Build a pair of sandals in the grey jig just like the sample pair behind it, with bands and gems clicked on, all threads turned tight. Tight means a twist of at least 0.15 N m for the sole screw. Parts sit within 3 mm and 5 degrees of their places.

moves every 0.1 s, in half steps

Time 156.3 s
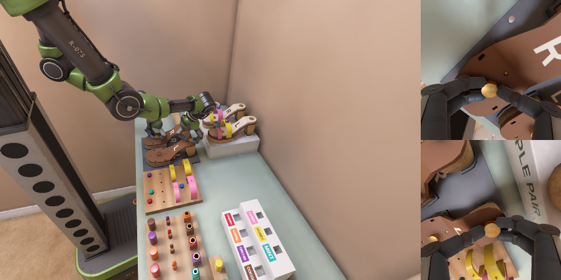C540 R483659438501600500599499488014t500484627i512515629m488514629e436575387 L436673458499600500582501443014t500516627i512484629m488485629e343581462

R500502502502628500500 L499502496500628498500
R500502502502638500500 L498502498498638500500
R500502502502642500500 L498502498498642500500
R500502500502642500500 L498502498498644500500
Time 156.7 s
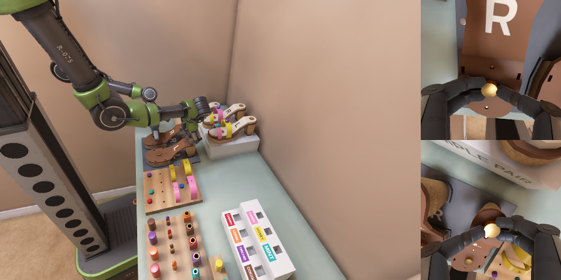C540 R483659439501600499565499424014t500484627i512515630m488514630e428579379 L435673458501600501521501402014t500516627i512484630m488485629e352582462

R502502500502642498500 L498502498498644500500
R502502500502642498500 L498502500500644502500
R502502500502640498500 L498502500500640502500
R502502500504634499500 L498502502502634502500
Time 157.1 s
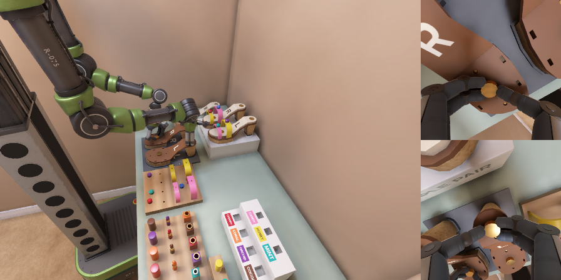C540 R483659439500600498492498400014t500484627i512515630m488514630e417581372 L435673458501600500446501416014t500516627i512484630m488485629e365582464

R502502500504620499500t500509496i500492497m500493497 L498502500502620502500t500491495i500508496m500507497
R502498500505584497500t500503499i500497499m500497499 L498500500502586502500t500497499i500503499m500503499
R500498502503540496500t500499500i500501500m500501500 L498498500502542502500t500501500i500499500m500499500
R500498502500482498500t500498500i500502500m500502500 L500498500500484502500t500502500i500498500m500498500
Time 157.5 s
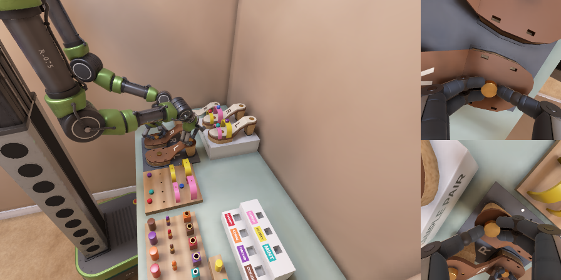C540 R484658439500600500451500413017t500482628i512517630m488516630e412582368 L435673458501600499415500447017t500517628i512483630m488483630e371581463

R498498500498434500500t500497499i500503499m500503499 L500498498500434502500t500503500i500497500m500497500
R498500500498396500500t500497499i500503499m500503499 L500500498500396500500t500503499m500497499
R496500501500374500500m500502500 L500500498500376500500i500498499
R496500501502364500500 L500502500500364500500t500501500i500498500m500498500
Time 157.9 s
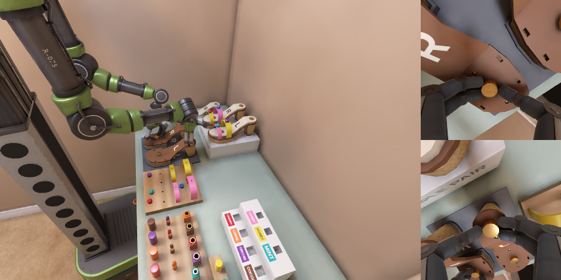C540 R483658438501600498503498400023t500479627i512520629m488519630e416582370 L435672458500600500455500411023t500520627i512480630m488480629e366582464

R498500502502358500500i500501500m500502500 L500502500500360500500t500501501m500498501
R498500502502358502500t500500502i500502501m500503501 L500502500500358500500t500502502
R498500500500356502500t500499502 L500500500498358500500i500499501
R498500500500358502500 L500502500498358500500
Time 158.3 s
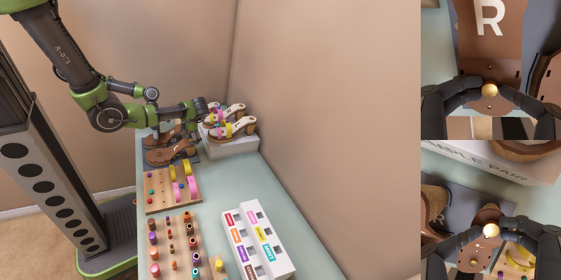C540 R483658439501600500573499431026t500478629i512521630m488521630e426580377 L436672458499600500531500405026t500522629i512479630m488479630e354582462

R498502498500358502500i500500501m500499500 L500502500500358498500i500500501
R496502497500366502500t500504500i500495500m500495500 L500504500500366498500t500495500i500505500m500505500
R496504497498380502500t500504501i500495500 L498504500500380498500
R496504499498394502500t500504501i500495500m500495500 L500506500500394498500i500505500
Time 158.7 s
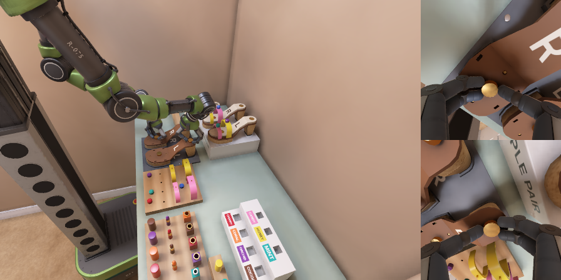C540 R483658438501600501600499497019t500481629i512518631m488517631e435576386 L436672458499600500587501450019t500518629i512482631m488483630e344581461

R498504498498420502500t500499500i500498500m500498500 L500504500501420496500t500501501i500505500m500504500
Rt500504497i500496498m500497498 L500504498t500495498i500504498m500503499
Rt500510494i500493496m500493496 L500504498500478498500t500490494i500507495m500507496
R498504500500494500500t500514492i500490495m500490495 Lt500486491i500510494m500509494
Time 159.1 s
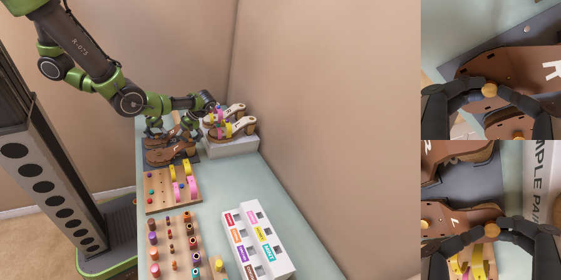C540 R483659438500600500597500524015t500484627i512516630m488516629e438574390 L436673458500600500597500476015t500516628i512484630m488484630e341581463

Rt500512493m500491496 Lm500509495
Rt500512493i500489495m500490496 Lt500487493m500510496
Li500510495
R500500500500506500500 L498502500500508500500
R500500500500530500500 L498502500500532500500
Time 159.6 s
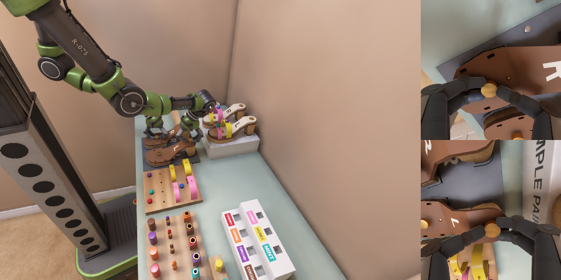C540 R483659438500600500597500524014t500484627i512516630m488515629e438574390 L436673458500600500597500476014t500516628i512484630m488485629e341581463

R500502500500558500500 L498502500500558500500
R500502500500582500500 L498502500500582500500
R500502500500604500500 L498502498500604498500
R500502502502622500500 L498502498498622498500
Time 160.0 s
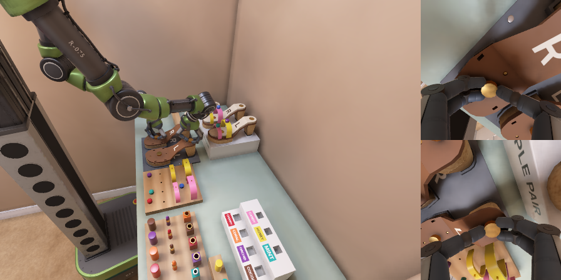C540 R483659438501600500599499487014t500484627i512515630m488515630e435576386 L436673458499600501581501442014t500516627i512484630m488485629e344581462

R500502502502634500500 L498502498498636498500
R500502502502640500500 L498502498498642500500
R502502500502642500500 L498502498498644500500
R502502500502644498500 L498502498498644502500
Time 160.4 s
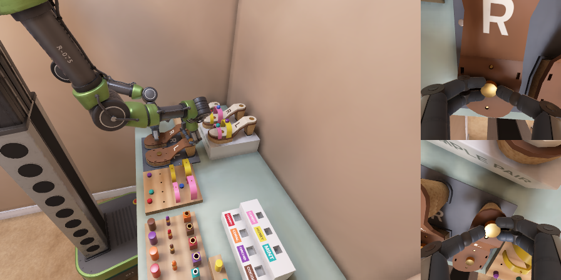C540 R483659439500600499563499423014t500484627i512515630m488515630e426580378 L435673458501600501519501402014t500515627i512484630m488485630e354582462

R502502500502644498500 L498502500500644502500
R500502500502642498500 L498502500500642502500
R502502500502634498500 L498502502500636502500
R500502500502628498500t500511494i500490495 L498502502500628502500t500489494
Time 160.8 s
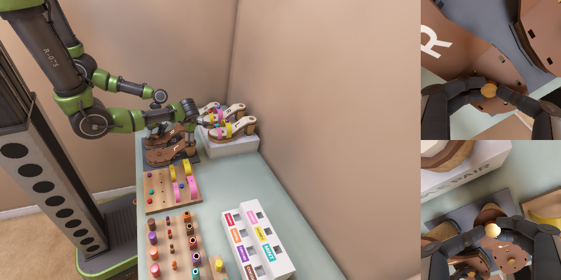C540 R483659439500600499490499401014t500484627i512516630m488515630e416582371 L435673458501600500444500417014t500516627i512484630m488485630e367581464

R502500500502598498500t500505498i500495498m500495498 L498500502502600502500t500494497i500505498m500505498
R500498502505560497500t500499500i500499500m500499500 L498498500502562502500t500501500i500500501m500500501
R500496500502504498500t500498500i500501500m500501500 L500498500502506500500t500502500i500499500m500499500
R498498502500452498500t500498500i500503500m500503500 L500498498500452500500t500502499i500497499m500497499
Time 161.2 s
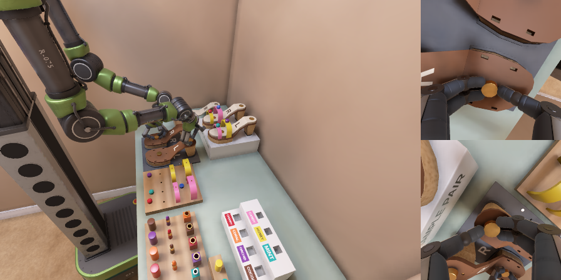C540 R483659439500600500451500413017t500482628i512516630m488516630e412582368 L435673458500600500415500447018t500518628i512483631m488484631e372581463

R498498500498410500500t500498499i500504499m500504499 L500500498500408500500t500503499i500496499m500496499
R496500501500382500500t500498499 L500500498500382500500
R498500502502368500500i500502500m500502500 L500502500500368500500
R498500502502360500500 L500502500500360500500t500501501m500498501
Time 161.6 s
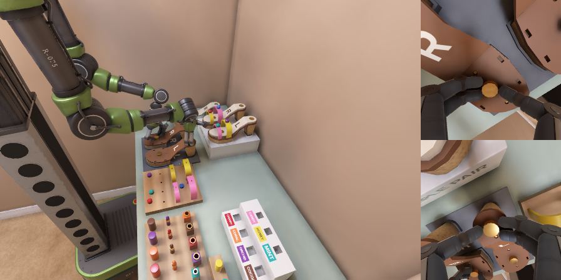C540 R483658438501600499504499400023t500479627i512520630m488520629e417581371 L436672458500600501457501410024t500521627i512479630m488480630e365582464

R498500502502358500500i500501500m500501500 L498500498498358500500t500501502i500499501
R498500500500356502500t500499502i500501501m500502501 L498500498498358500500t500502502
R498500500500356502500t500502503i500496501m500496501 L500500500498358498500t500497501i500504500m500505500
R498502500500356502500m500496501 L500502500500358498500t500496500i500505500m500505500
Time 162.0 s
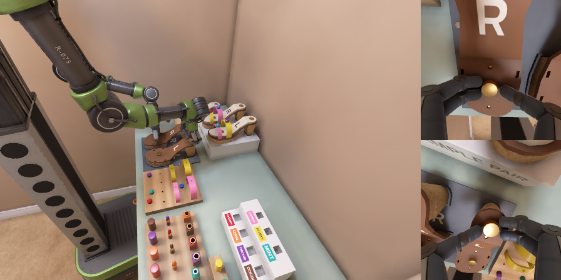C540 R483658438501600500574499433024t500479629i512520631m488520630e428579379 L436672458499600500533501406025t500522629i512479630m488480630e352582462

R496502499500362502500t500504501i500495500m500495500 L500504500500362498500t500495500i500505500m500505500
R496504497498376502500t500501500i500499500m500499500 L500504500500376498500t500495500i500505500m500504500
R496504497498392502500t500504497i500497498m500497498 L500506500500390498500t500497499i500502499m500502499
R498506498498416502500t500510494i500493496m500493496 L500506500498414498500t500492495i500505496m500506496
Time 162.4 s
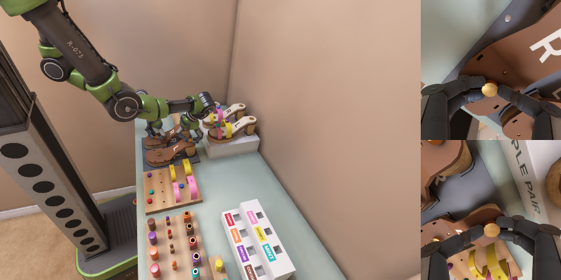C540 R483658438501600500600499498018t500482629i512516630m488517630e436575387 L436672458499600500587501451017t500517629i512484631m488484631e343581462

R500504500500468502500t500513491i500490494m500490494 L500506500500470498500t500487491i500509494m500510494
R500502500500524500500t500512493 L498504500500526498500i500510495
R500502500500568500500t500512494i500490496m500490496 L498502498500570498500t500490495i500509497m500509497
R500502500500602500500 L498502498500600498500t500492497i500507498m500507498
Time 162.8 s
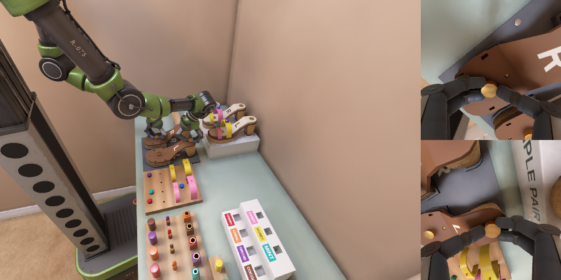C540 R483659438501600500600499501014t500484627i512515629m488516629e436575387 L436673458499600500588501453014t500516627i512484629m488485629e342581462

R500502500500622500500 L499502496500622498500t500491495i500508497m500508497
R500502500502636500500 L499502496498636500500t500489494i500509496m500509496
R500502502502640500500 L498502498498642500500t500488493i500510495m500510495
R500502502502642500500 L498502498498644500500
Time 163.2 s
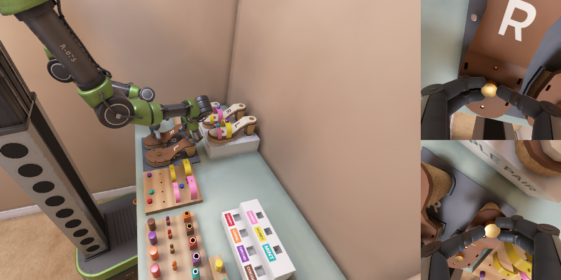C540 R483659439501600499577499437014t500484627i512515629m488515629e429579380 L436673458500600501538501408014t500516628i512484629m488485630e351582462

R500502500502644500500 L498502498498644500500
R500502500502644498500 L498502500498644502500
R500502500504642499500 L498502500500642502500
R500502500504636499500 L496502499500636502500
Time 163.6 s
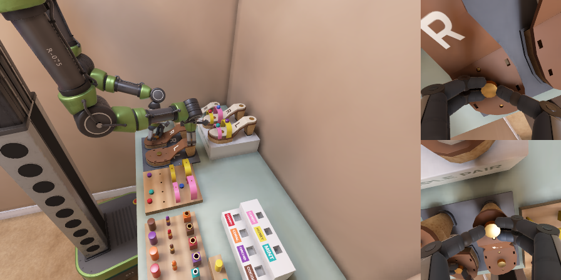C540 R483659439500600498519498402014t500484627i512515630m488515630e418581372 L435673458502600500470501404014t500516627i512484629m488485629e364582464

R500502498502628498500t500511494 L496502499502628502500t500489494
R500500500502600498500t500505497i500495498m500495498 L498500500501600504500t500495497i500505498m500505498
R500498502503560496500t500499500i500499500m500500501 L498498500501562504500t500501500i500501500m500501500
R500496502502504498500t500498500i500501500m500501500 L498496500502506502500t500502500i500499500m500499500
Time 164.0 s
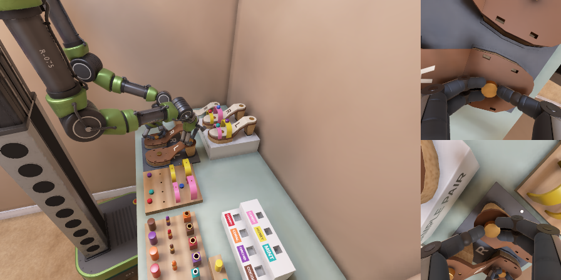C540 R483659439500600499452499413016t500483628i512515630m488516630e412582368 L435673458501600500416500445016t500517628i512484630m488484630e372581463

R500498502500450498500t500498500i500503500m500503500 L500498500500452500500t500502500i500497500m500497500
R498498500500410500500t500497500i500504500m500504500 L500500500500410500500t500503500i500496500m500496500
R496500501500382500500 L500500500500382500500
R498500502502368500500m500502500 L500502498500368500500
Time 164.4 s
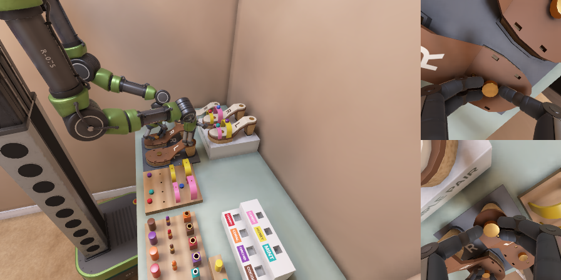C540 R483658438500600499486499401023t500479628i512519630m488520630e415582370 L435672458500600500441500419023t500520628i512480630m488481630e367581464

R498500502502360500500i500502500m500502500 L500502498500362500500i500499500m500498500
R498500502502358500500t500499501i500502500 L500502498498360500500t500501500i500499500
R498500500500356500500i500502500 L498500500498358500500t500502501i500499500
R496500499500356502500t500499501 L498500500498358500500
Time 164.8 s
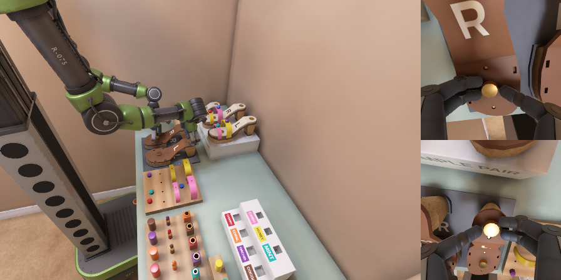C540 R483658438502600500559499419026t500478629i512521630m488521630e425580376 L436672458500600500514500401026t500522628i512479630m488479630e356582462

R498502500500356502500 L498502500500358498500i500499500
R496502497500362502500t500504500i500495500m500495500 L500504500500362498500t500496501i500504501m500504501
R498502498498376502500i500495500 L500504500500376498500
R496504497498392502500t500504500m500495500 L500504500500390498500t500496500i500505500m500505500
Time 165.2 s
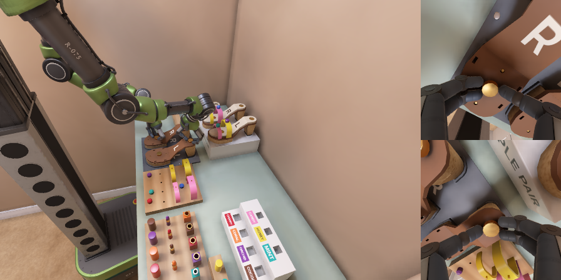C540 R483658438501600501599499483021t500481629i512518630m488518630e434576385 L436672458499600500579501438021t500519629i512481631m488481631e344581461

R498504500498408502500t500499501i500495500m500495500 L500506500500408498500t500496501i500505500m500505500
R498504500498438502500t500502499i500498499m500498499 L500506500501438496500t500497499i500502499m500502499
Rt500508495i500495497m500495497 Lt500492496i500506497m500505497
Rt500514492i500491495m500492495 L500504500t500488492i500510494m500510494
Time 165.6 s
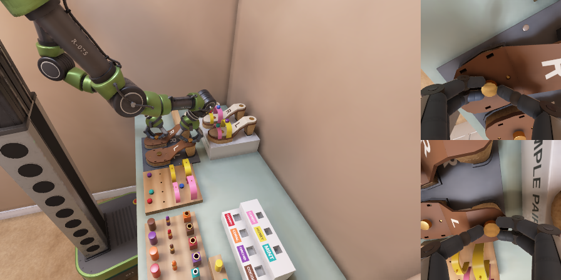C540 R483659438500600500597500524016t500482628i512516630m488515630e438574390 L436673458500600499597500475016t500517629i512484631m488484630e341581463

Rt500513492m500491495 Lt500488492
Rt500513493i500490495m500490495 Lt500487492i500511495m500511495
Ri500490496 Lt500488493
R500500500500518500500t500512494 L498502500500518500500
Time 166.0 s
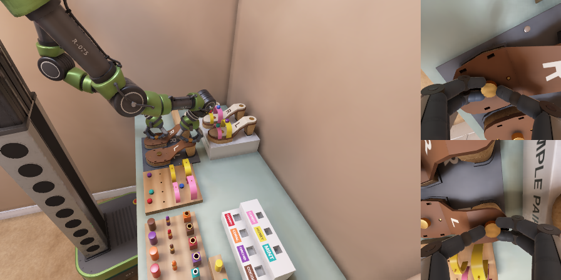C540 R483659438500600500597500525014t500484627i512515629m488515629e438574390 L436673458500600500597500476014t500516628i512484630m488485629e341581463

R500502500502544500500 L498502500500544500500
R500502500502570500500 L498502500500570500500
R500502500502594500500 L498502498500594500500
R500502500500614500500 L499502496500614500500
